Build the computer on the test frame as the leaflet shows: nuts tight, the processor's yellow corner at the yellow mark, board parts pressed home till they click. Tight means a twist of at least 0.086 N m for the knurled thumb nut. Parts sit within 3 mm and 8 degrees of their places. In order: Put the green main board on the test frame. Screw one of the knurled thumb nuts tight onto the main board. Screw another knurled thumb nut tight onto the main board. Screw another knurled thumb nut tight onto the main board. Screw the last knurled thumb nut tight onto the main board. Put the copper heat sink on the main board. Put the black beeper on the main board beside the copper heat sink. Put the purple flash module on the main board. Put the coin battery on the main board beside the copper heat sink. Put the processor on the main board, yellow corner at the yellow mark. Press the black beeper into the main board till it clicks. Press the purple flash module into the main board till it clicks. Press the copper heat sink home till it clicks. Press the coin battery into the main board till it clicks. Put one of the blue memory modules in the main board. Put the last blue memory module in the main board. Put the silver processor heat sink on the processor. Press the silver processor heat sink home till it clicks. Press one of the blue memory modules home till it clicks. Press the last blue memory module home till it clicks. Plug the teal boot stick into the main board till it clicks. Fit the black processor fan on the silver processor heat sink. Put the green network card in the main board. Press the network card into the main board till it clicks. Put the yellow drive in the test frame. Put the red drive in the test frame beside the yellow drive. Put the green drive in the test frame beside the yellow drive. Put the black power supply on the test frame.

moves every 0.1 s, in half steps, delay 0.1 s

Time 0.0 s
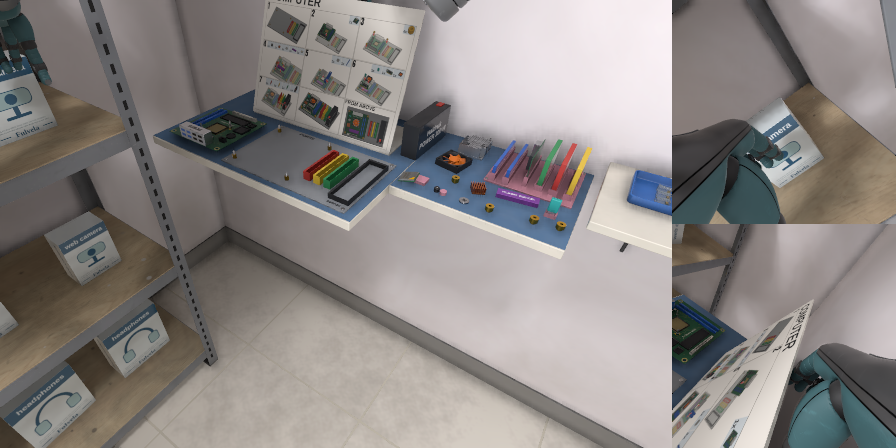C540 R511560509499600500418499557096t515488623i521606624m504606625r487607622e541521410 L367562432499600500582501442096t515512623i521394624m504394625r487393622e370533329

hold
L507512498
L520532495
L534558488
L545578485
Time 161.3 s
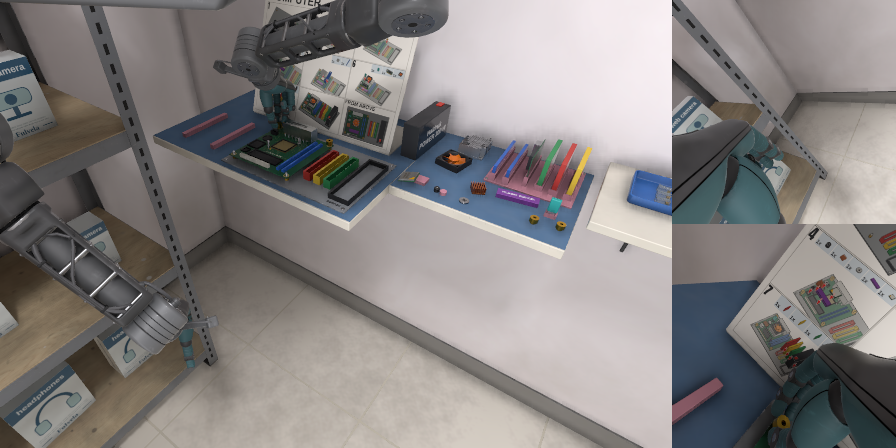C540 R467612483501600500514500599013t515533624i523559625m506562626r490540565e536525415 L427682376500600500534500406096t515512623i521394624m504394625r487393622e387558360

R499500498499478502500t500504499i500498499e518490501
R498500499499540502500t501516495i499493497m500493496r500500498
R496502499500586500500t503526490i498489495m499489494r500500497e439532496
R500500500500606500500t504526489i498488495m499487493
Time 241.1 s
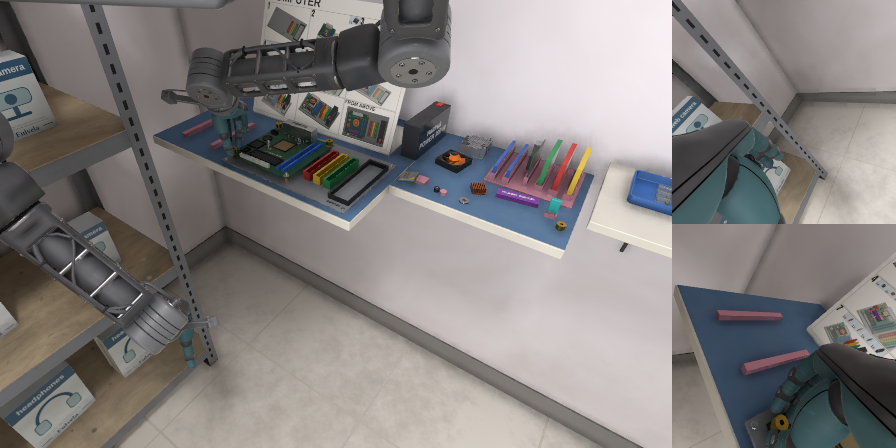C540 R446612452501600500481500598012t516533624i524560626m506560625r490541562e537538402 L427682376500600500534500406096t515512623i521394624m504394625r487393622e387558360

R498500499499482502500t500503499m500499499
R499500502499544502500t501513495i499494497m500494496r500500498
R500502500499588502500t501519493i498491497m500492496r500500497e438548467
R501500502500608500500t501515495i499494498m500493497
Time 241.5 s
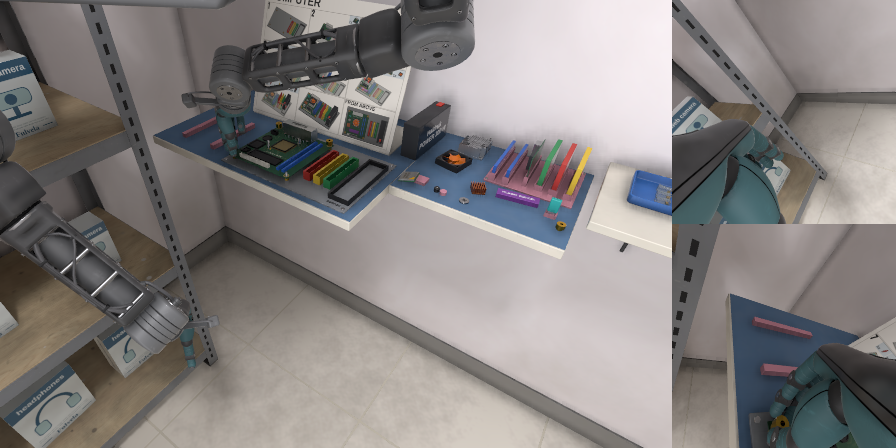C540 R446612451500600500481500598007t516535623i524556625m506559625r490540565e533541400 L427682376500600500534500406096t515512623i521394624m504394625r487393622e387558360

R501498502501618498500t501516494i499493497m499491496r500500497e392542470
R504498499501618498500t501513496i499495498m499493497
R503498497499604498500t500505498i499499499m500498499r500500501e400506494
R503498497499578498500t500499500i500502500m501501500e430484521
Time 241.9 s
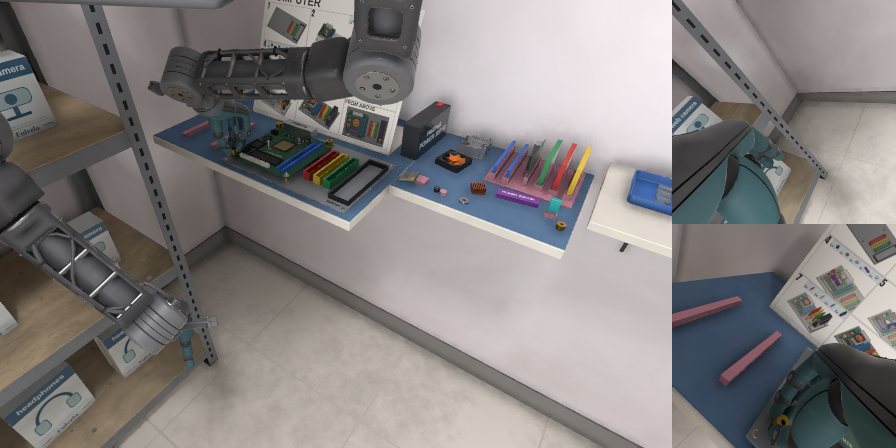C540 R445612452499600500559501581006t517536623i524556625m506559625r490540562e512547396 L427682376499600500534500406096t515512623i521394624m504394625r487393622e387558360

R502498499501516498500t499496500i499503500m501503500
R504496499501454498500
R502498499500410500500
R499498502500390500500e607470526
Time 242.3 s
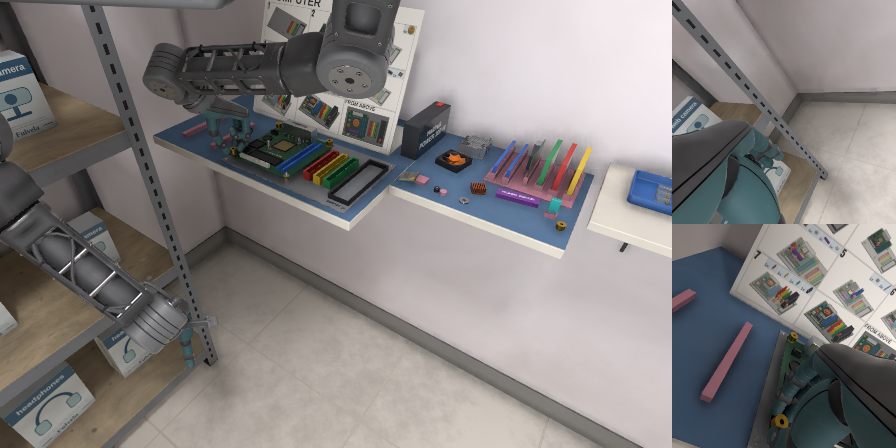C540 R446611452500600500559500581014t516533623i523560625m507562625r490540564e517544400 L427682376500600500534500406096t515512623i521394624m504394625r487393622e387559360

R498502499500382500500t500501500
R498504499499382502500t499502501i501497500m499496500r500500502e598446536
R499504498499394502500t499500501
R501500498499420502500t499497500m499495500r500500502
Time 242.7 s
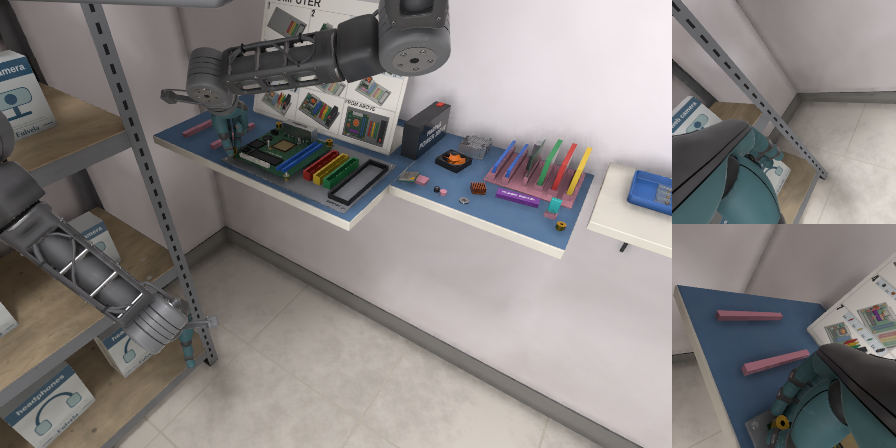C540 R446612452500600500481500598012t516533624i524559625m507561625r490540565e536534406 L427682376500600500534500406096t515512623i521394624m504394625r487393622e387558360

R499498498499480502500t500505498m500499499
R498500499499542502500t501515495i499495498m500495497r500500498e477524486
R498500499499588502500t502524491i498491496m500491495r500500497
R499498502500610500500t503524490i497489495m499489494e416552467
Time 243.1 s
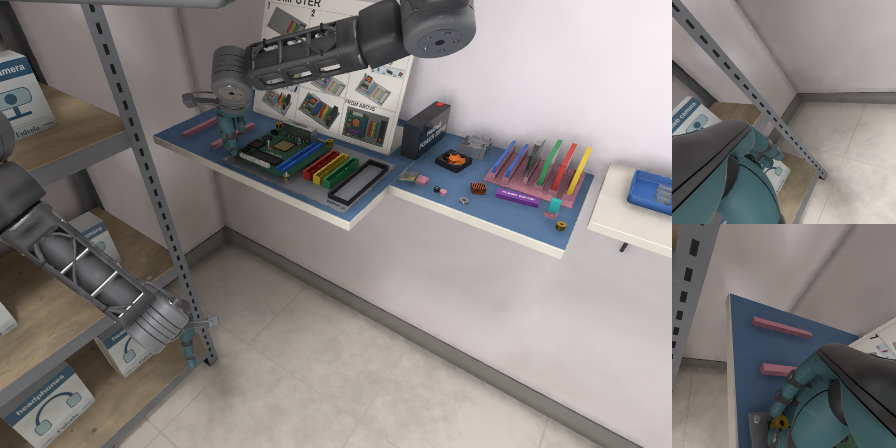C540 R446612451500600500480500598007t515535623i524556625m506559624r490540565e534537404 L427682376500600500534500406096t515512623i521394624m504394625r487393622e387559360

R499498502500618500500t503524491m499488495r500500497
R501498502501618498500t503517494i498492497m499491496e389534473
R502498499501606498500t501506498i500497499m501497499r500500501
R502498499499580498500t500499500i501501500m501502500e423498500
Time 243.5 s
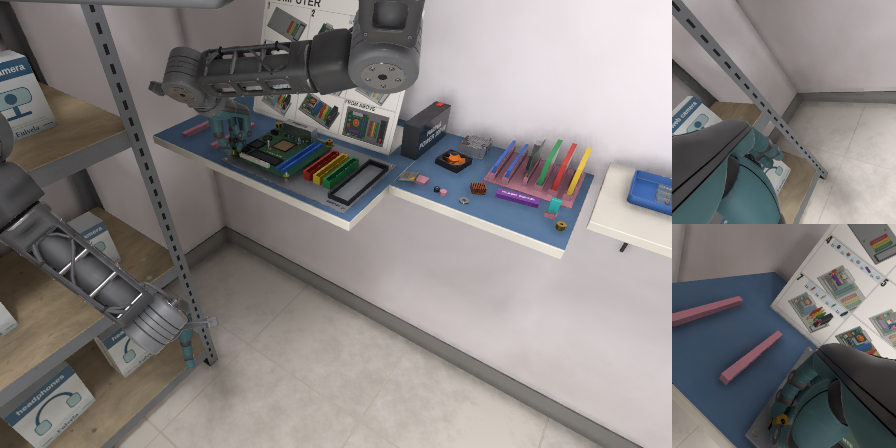C540 R445612452499600500558501581006t515537623i523557624m506558624r490540561e513545398 L427682376500600500534500406096t515512623i521394624m504394625r487393622e387559360

R502498499501518498500t499497500i501502500m501503500
R502496501501454498500
R502496501500410500500i500501500
R499498502500390500500m500501500
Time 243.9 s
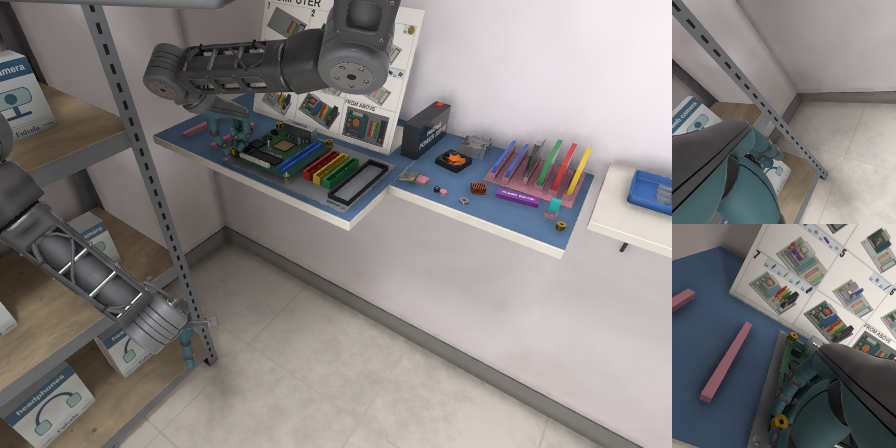C540 R446612452500600500558500581012t515533623i525559625m507561624r490540563e518543401 L427682376500600500534500406096t515512623i521394624m504394625r487393622e387558360

R498502499500382500500e606458530
R499504498499384502500t500498501i499497501m500497501r500500503
R500502500499396502500e576444534
R499500498499420502500m500496501r500500502
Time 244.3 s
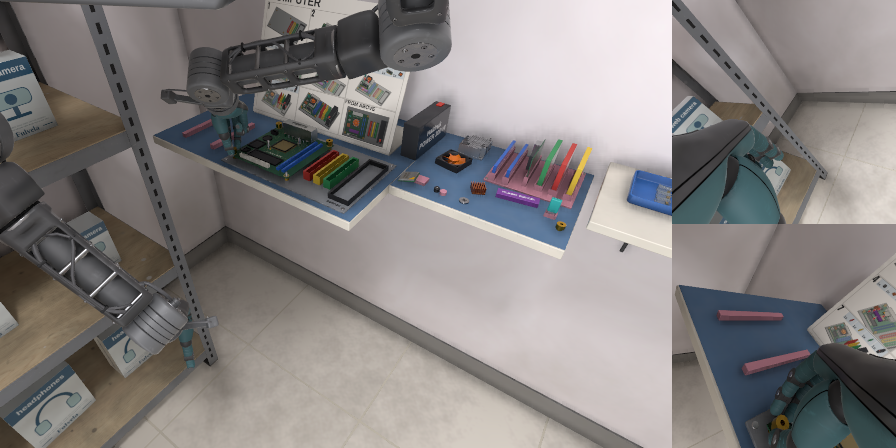C540 R446612452501600500481500598013t514532624i524558625m507561625r490540565e536534407 L427682376500600500534500406096t515512623i521394624m504394625r487393622e387558360

R498500499499482502500t501505499i499498499m499499499
R499500498499544502500t502516495i499493497m499495497r500500497e475526483
R499502498499588502500t503525490i498489495m499490494
R501500502500610500500t502521492i498489495r500500497e417554468
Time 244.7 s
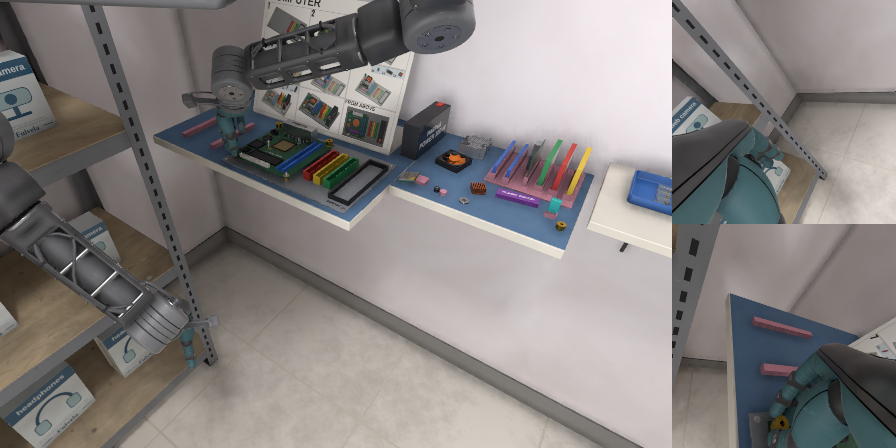C540 R446612451500600500480500598007t515536623i523556625m506560625r490540565e534536406 L427682376500600500534500406096t515512623i521394624m504394625r487393622e387558360

R501498502500620500500t502522491i498489495m500487493r500500497
R504498501501618498500t501516494i498492497m500490495r500500498e392536470
R505498497501602498500t500506498i500498500m500497499r500500501
R503498497499578498500t500499500i500502501m499501501e424504490
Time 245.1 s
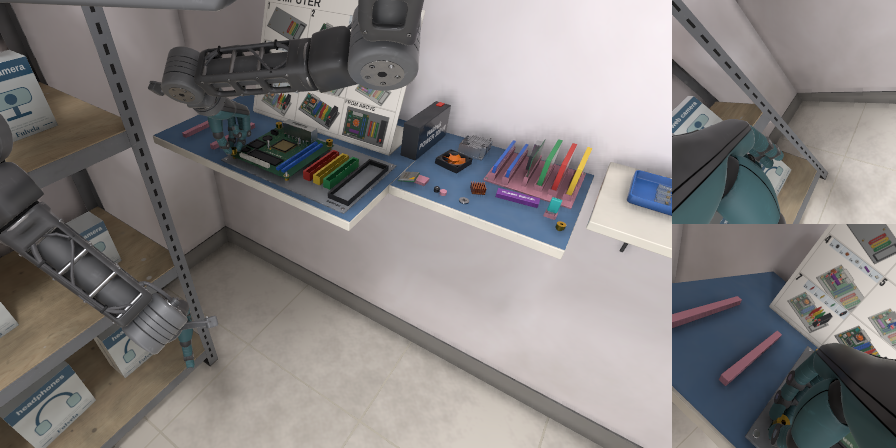C540 R445612452499600500558500581005t516537623i524555624m507559625r490540561e513544399 L427682376500600500534500406096t515512623i521394624m504394625r487393622e387558360

R503498497499518498500t499497500i500503500m499503500
R504496499501456498500e547488519
R504498499500410500500
R502500501500388500500e607466532
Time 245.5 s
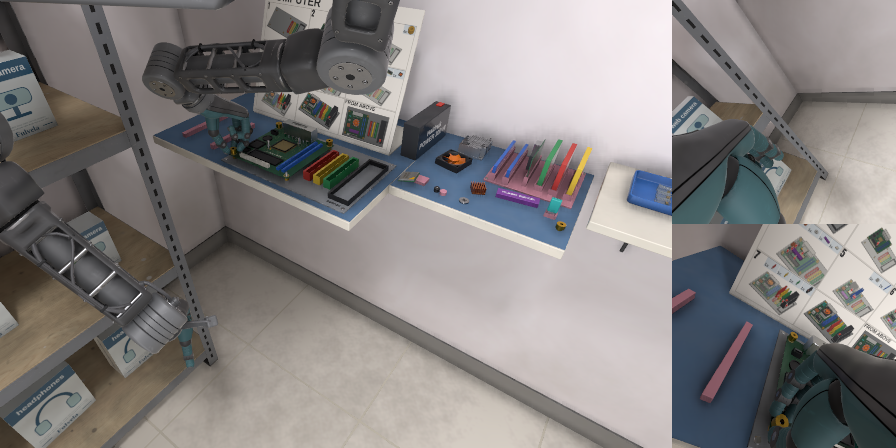C540 R446611452500600500559500580012t516534623i524559625m506562625r490540563e517542402 L427682376500600500534500406096t515512623i521394624m504394625r487393622e387558360

R498502499500380500500
R499504498500380500500t499502501i500498500m501496500r500500503e596444536
R499502498499392502500t499497501
R501500498499418502500i500499501r500500502
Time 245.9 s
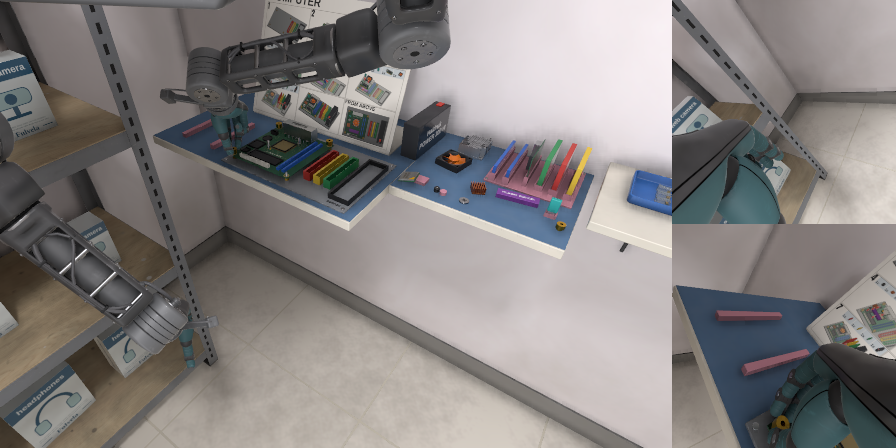C540 R445612451501600500482500598011t515533624i524557625m506561625r490540565e536533409 L427682376500600500534500406096t515512623i521394624m504394625r487393622e387558360

R501498498499480502500t500504499i499500500m500499500e515486506
R499500498499542502500t501516495i499495498m499495497r500500498
R497500497499586502500t503526490i498489495m499490495r500500497e446550471
R500500500500608500500t504526489i498488495m499489494
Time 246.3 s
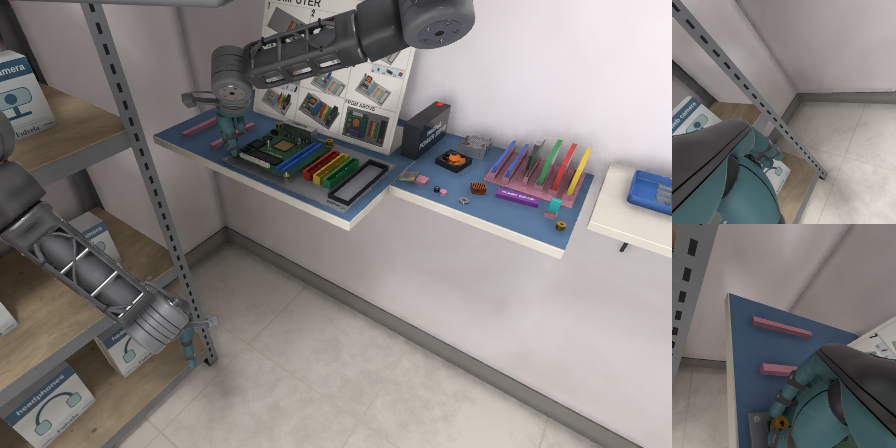C540 R446612451500600500481500598007t514535623i523556625m506559624r490540565e533535407 L427682376500600500534500406096t515512623i521394624m504394625r487393622e387558360

R501498502501618498500t505524490m499488494r500500497e401550468
R502498501501616498500r500500497
R502498499501604498500
R503498497501584498500r500500497e418510482
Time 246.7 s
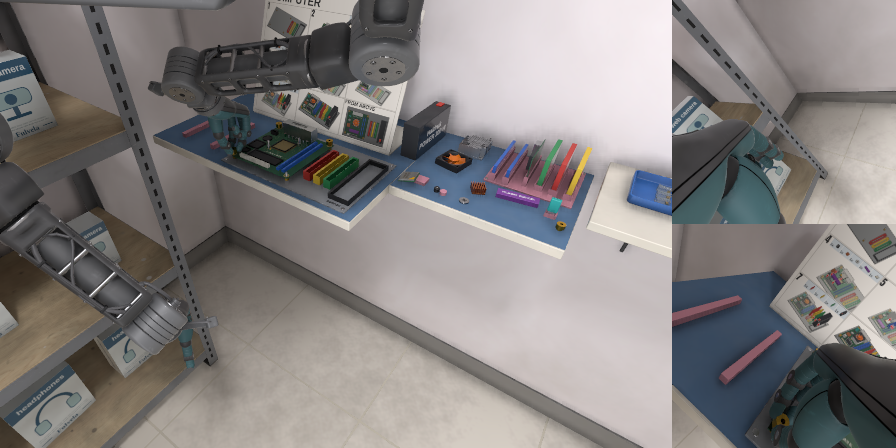C540 R445612452499600500558501581005t513537623i524556624m505559624r490540561e513544400 L427682376500600500534500406096t515512623i521394624m504394625r487393622e387559360

R505498497501548498500
R506498500499518498500t505524490i497488495m501488495r500501497
hold
R507500498
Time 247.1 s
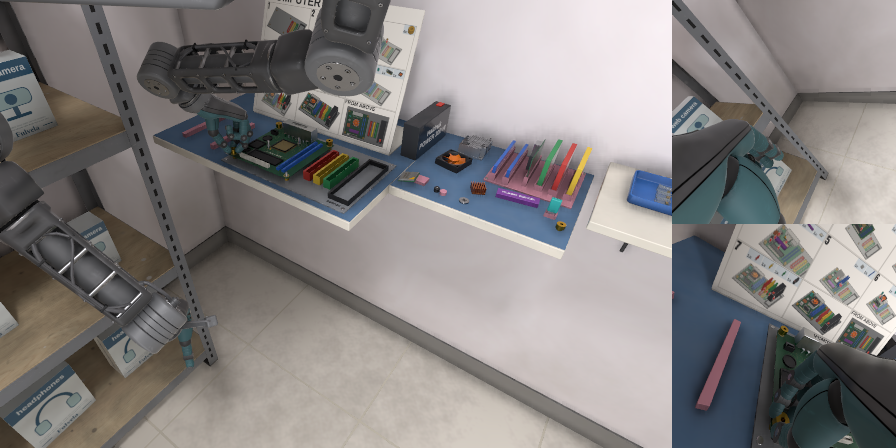C540 R445612452499600500580501560003t515539623i525555624m506559625r490541558e506544399 L427682376500600500534500406096t515512623i521394624m504394625r487393622e387558360

Rt502517493i497491497m500489495r500501499
R508500500500494500500t500506498i498497499m499496498r500500501
R508500500500486500500t500499500i500501500m499501500
R508500500500464500500t500497500i500503500m499503500r500499501
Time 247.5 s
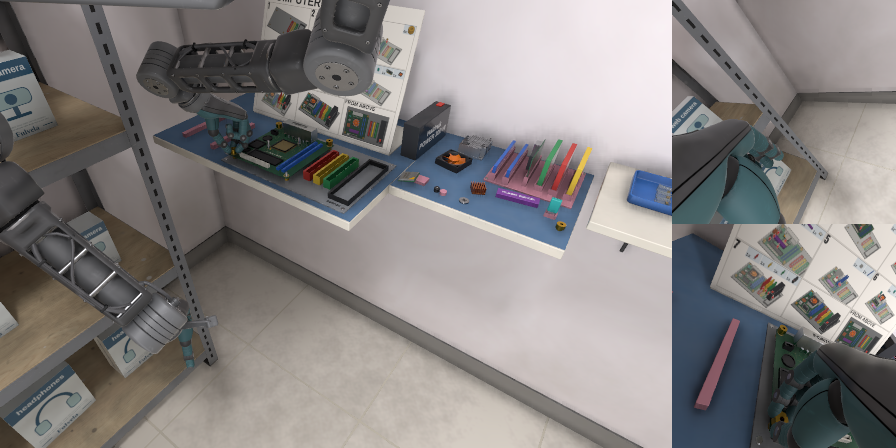C540 R445612451499600500579501562005t515538623i526556625m506559625r490542558e507544399 L427682376500600500534500406096t515512623i521394624m504394625r487393622e387558360

R508498502501440498500t500497500i500504500m500505500
R505496503502412501500e589480523
R501498504500392500500m500501500
R499502502500380500500t500500499m500499500e607454534
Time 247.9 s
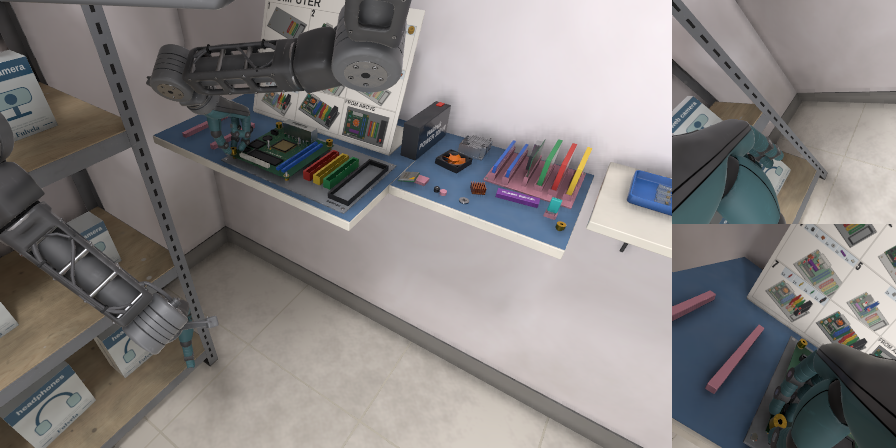C540 R446611452500600500542500591014t515534624i526560625m505564625r490541558e523541403 L427682376500600500534500406096t515512623i521394624m504394625r487393622e387558360

R498506499500380500500t500498500i498497500m501496500r500499508
R501504498500394500500t500498501m501496501e578442535
R501500496499418502500t499497501
R501498498499478502500t500499500i499500500m500501500
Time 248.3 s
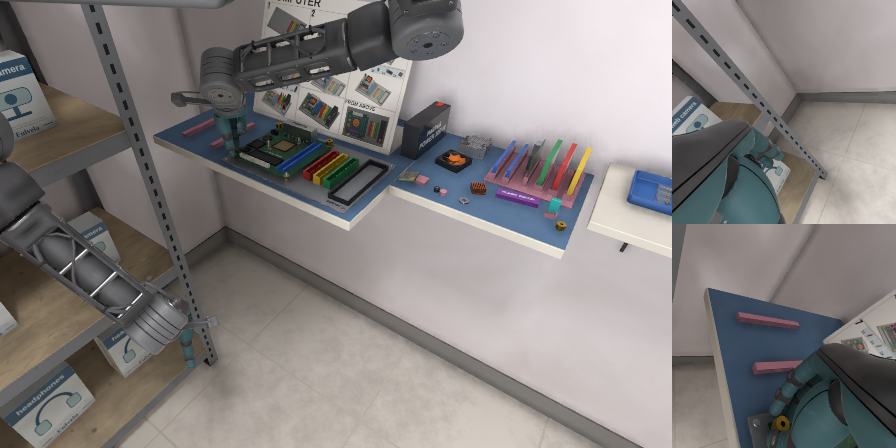C540 R446612452501600500468500595013t515531624i524558625m506560625r490540565e538530410 L427682376500600500534500406096t515512623i521394624m504394625r487393622e387558360

R501500498499540502500t500508498i499497499m500497498r500501499e480526482
R499502498499586502500t502518494i498492497m500492496r500500497
R502500501500608500500t503526490i498487495m499488494r500500497e420554466
R504498499501618498500t503525490i498488495m499488495r500500497
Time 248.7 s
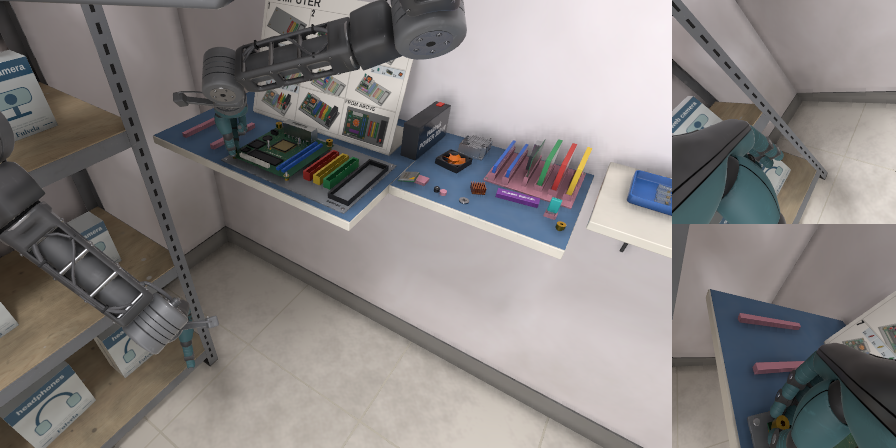C540 R446612452499600500500500600007t515535623i523556624m506559624r490540564e529539404 L427682376500600500534500406096t515512623i521394624m504394625r487393622e387558360

R506498500501616498500t502518494i498492497m499491496e394536470
R507498498501604498500t501505499i499499500m500497499r500500501
R507498498499578498500t502497500i499503500m501501500
R507498496499518498500t503497500i500504500m501502500
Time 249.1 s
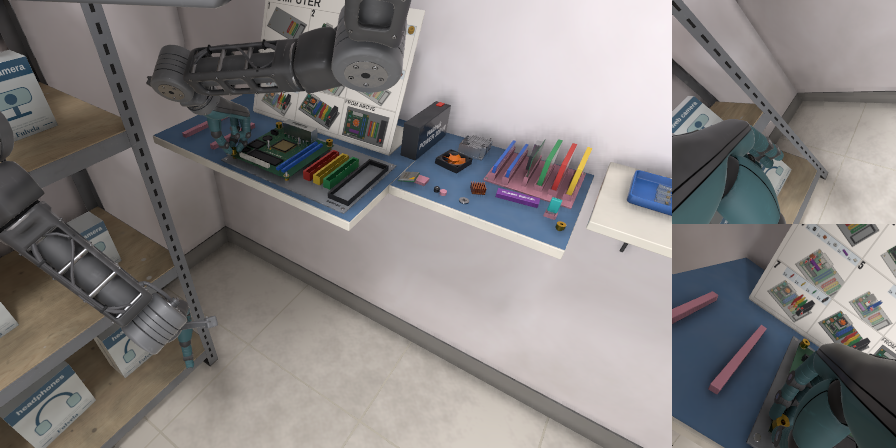C540 R445612452499600500570501571007t512535623i523555625m506560625r490540563e509544399 L426682376499600500534500406096t515512623i521394624m504394625r487393622e387558360

R507498498501456498500e547492517
R506498500501410498500m500500499
R499500502500388500500e607468532
R496502501500380500500i500498500
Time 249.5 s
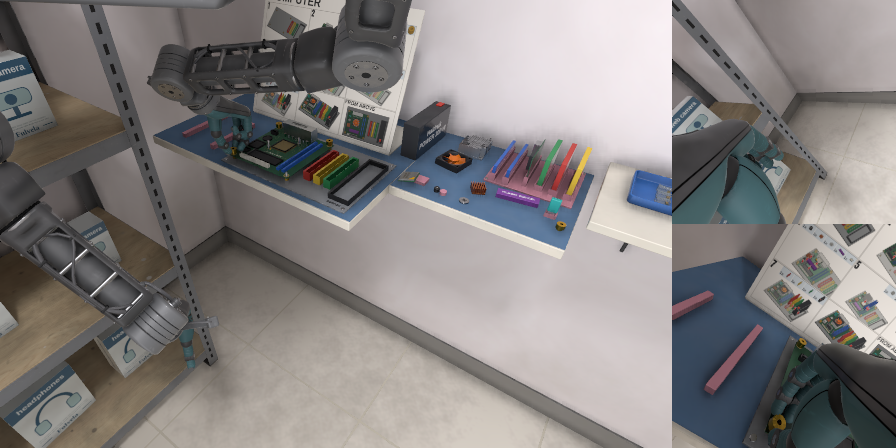C540 R446612452500600500543500590013t515532623i524559625m507561624r490540564e523541403 L427682376500600500534500406096t515512623i521394624m504394625r487393622e387558360

R498504499500380500500t500497501i500498501m500497501r500500502e596444536
R499502498499392502500i500498501
R501500498499418502500m500496501
R499500496499478502500t500506499i500498499m500498499e515486506
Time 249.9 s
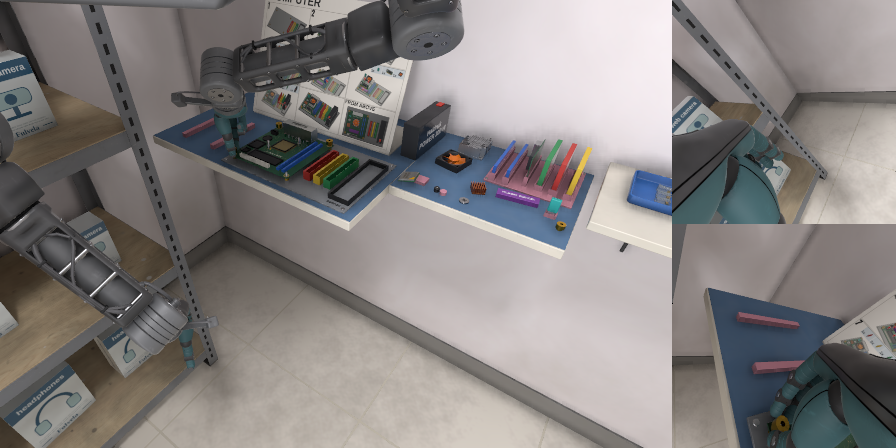C540 R446612452500600500467500594013t515530624i523557625m507559625r490540565e538531409 L427682376500600500534500406096t515512623i521394624m504394625r487393622e387558360

R501500498499542502500t502517495i499493497m499494496r500501498
R501500498500586500500t503526490i498488495m499490494r500500497e446548471
R502498501500608500500t503526490i498488495m499489494
R502498501500618500500t504523491i497488495m499488494r500500497e401548468
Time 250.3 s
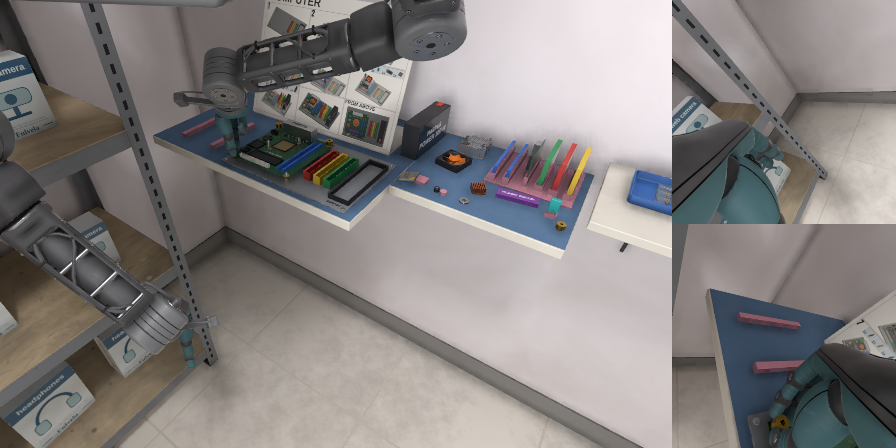C540 R446612452500600500500500600006t513535623i524555624m506558624r490541563e529539404 L427682376500600500534500406096t515512623i521394624m504394625r487393622e387558360

R504498499501618498500t506524491i497490496m499486494r500500497
R511500499499604496500t505520492i498496499m499483492
R514502495499584498500t504520492i499497499m499481491r500500497e422512482
R512504495499550498500t499516493m500481490e456504493
